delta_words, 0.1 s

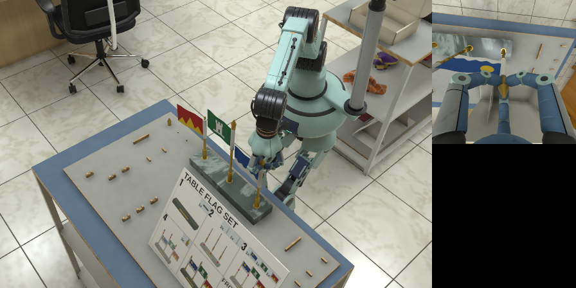R 162 1050 881, 1 100 -1, 27 -1 -96, 8, tips 0 -13 132, 10 6 132, -10 6 132. Base. Camera 2137, 2 73 68, 100 -2 0

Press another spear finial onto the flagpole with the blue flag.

R left 1 down 3 tipaway 0 close 8t500513491i483490485m517490485
